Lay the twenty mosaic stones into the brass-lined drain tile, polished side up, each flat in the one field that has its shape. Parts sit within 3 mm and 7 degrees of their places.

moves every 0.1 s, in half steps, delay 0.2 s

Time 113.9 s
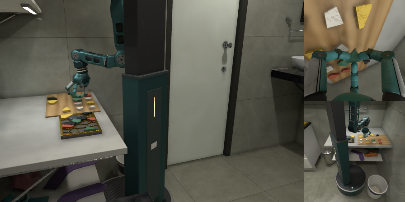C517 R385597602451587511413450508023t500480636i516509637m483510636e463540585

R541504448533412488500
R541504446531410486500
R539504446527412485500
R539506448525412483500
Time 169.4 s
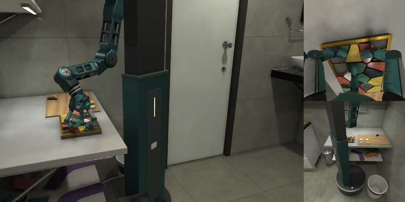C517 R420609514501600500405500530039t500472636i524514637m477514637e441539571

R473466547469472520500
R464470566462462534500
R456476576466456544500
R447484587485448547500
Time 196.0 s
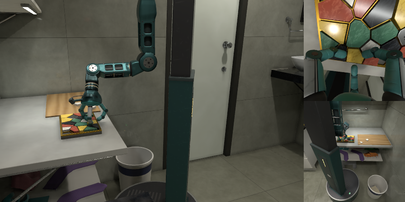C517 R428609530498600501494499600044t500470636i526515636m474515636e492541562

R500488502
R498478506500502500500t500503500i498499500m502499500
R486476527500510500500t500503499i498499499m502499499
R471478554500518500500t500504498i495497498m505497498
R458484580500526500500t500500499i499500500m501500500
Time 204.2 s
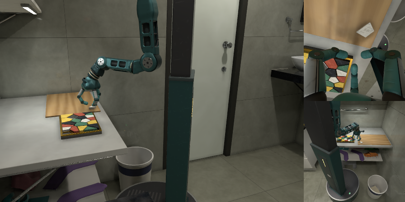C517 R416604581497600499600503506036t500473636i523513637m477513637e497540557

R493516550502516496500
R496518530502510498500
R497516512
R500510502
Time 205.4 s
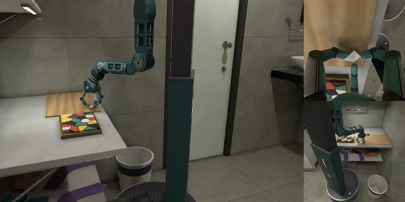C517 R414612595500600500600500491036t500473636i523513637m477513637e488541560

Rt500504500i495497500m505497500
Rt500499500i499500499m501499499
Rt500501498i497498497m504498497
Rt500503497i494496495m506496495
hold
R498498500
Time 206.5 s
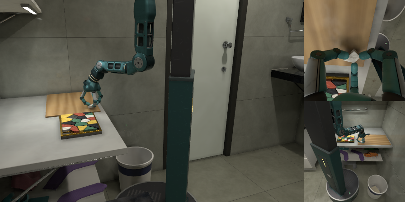C517 R414610594500600500600500492027t500477636i519511636m482510636e488541560

R490480391498422500500
R489492377498412500500
R487498375498408500500
R489500373498408500500
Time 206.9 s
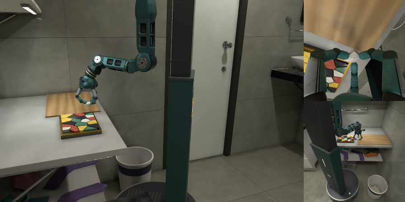C517 R412602574500600501592500540027t500477636i519511636m482510636e491541560

R489500373498408500500
R489500373498408498500
R487500371498408498500
R487500373496408500500
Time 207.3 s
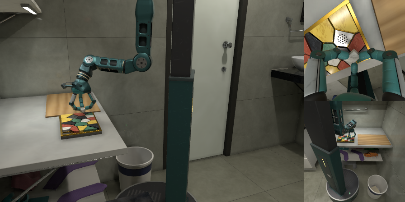C517 R410602551500600501553499585027t500477636i519511636m482510636e486541561

R489500375496410500500
R490502385498418498500
R492504399498426498500t500505497i494495496m506495496
R493508417498440498500i494495496m506495496
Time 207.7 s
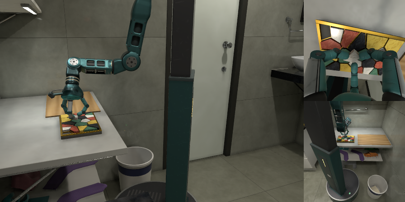C517 R408602524499600501488499599027t500477636i519511636m482510636e470539557

R494512436498456500500i494495496m506495496
R496514462498474500500i494495496m506495496
R499514484498488500500i494495496m506495496
R500510496i494495496m506495496
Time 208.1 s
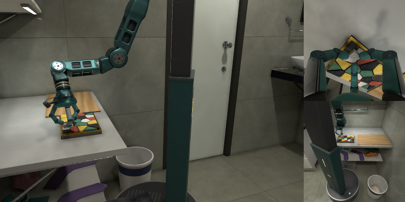C517 R406604505500600501445499584027t500477636i519511636m482510636e456534547

R500504500500498500500i494495496m506495496
Ri494495497m506495496
Ri494495497m506495496
Ri494495496m506495496
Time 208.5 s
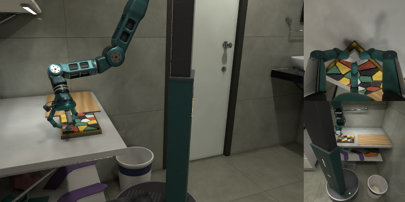C517 R406606503500600500440500580027t500477636i519511636m482510636e453533545

R498506500502500498500i494495496m506495496
R498510500506500498500i495494496m506495496
R498512500i495494496m506495496
R500514500i495494496m506495496
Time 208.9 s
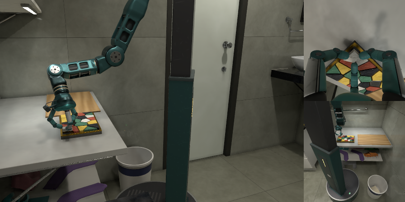C517 R406607503500600501440499580027t500477636i519511637m482510636e453532545

R502512502i495494496m505495496
R500506500t500504498i496496497m504496497
R500504500t500501499i499498499m501499499
R500502500t500499500i501500500m499500500
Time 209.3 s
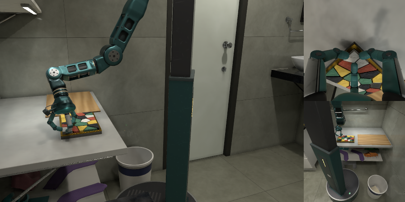C517 R406610503501600503440498580027t500477636i519511637m482510636e451531543

Rt500498500i501501500m499501500
R500496500t500497500i502501500m498501500
Ri503502500m497502500
Rt500499500m497502500
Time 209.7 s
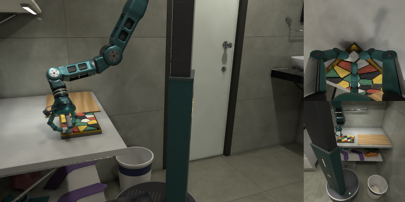C517 R405610503500600503440498580028t500476636i519511637m481511636e451531543

hold
hold
R500488500
R502474500t500498500i502501500m498501500
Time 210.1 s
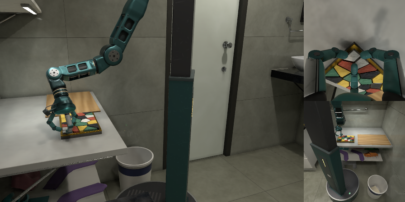C517 R406610503500600503440498580034t500474636i522513637m478512636e451531543

R504452504502504500500t500493501i507504501m493504501
R507434512500510500500t500490507i512507509m489507509
R518420529500526502500t500486515i515509516m489507514
R531418548500544502500t500484514i515509513m484509514
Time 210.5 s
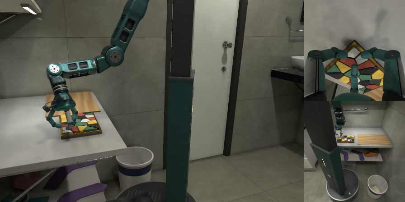C517 R406604504500600504441497581039t500472636i524514637m476514637e453533545

R546438569498566500500t500483509i515509507m484509508
R557466585498582500500t500481503i515509502m483510503
R559488585498582502500t500481501i516509501m483510501
R552496577498574502500t500480500i516510500m483510500
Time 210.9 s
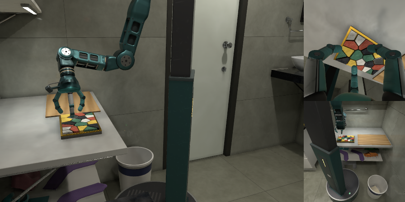C517 R412588513500600502469498595079t500453652i542524652m459524652e467538553

R541500560498560500500t500482500i516509500m484509500
R531502548500546500500t500483500i516509500m484509500
R522502533502532500500i512507499m489507499
R515502521502520500500t500490499
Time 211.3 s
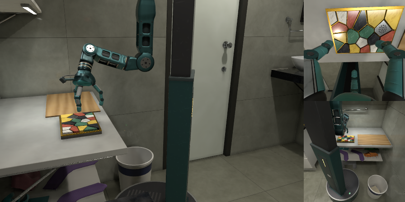C517 R423586529500600500522500597125t500429653i561535653m438536653e490541562

R507500510500510500500t500495500i502501500
R502500504500504500500t500498499
Rt500501500
hold
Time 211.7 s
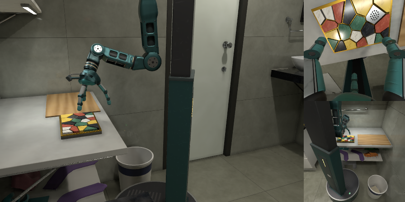C517 R427586534500600500539500592148t500415652i573542652m427542652e498540563

hold
hold
hold
hold
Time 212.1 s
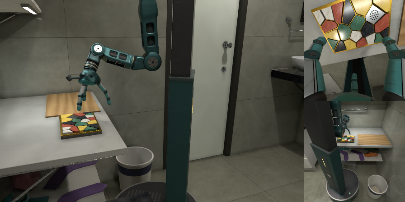C517 R427586534500600500539500592148t500416652i573542653m427542652e498540563

hold
hold
hold
hold
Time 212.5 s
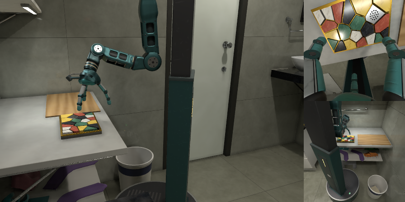C517 R427586534500600500539500592148t500416652i573542653m427542652e497540563

done
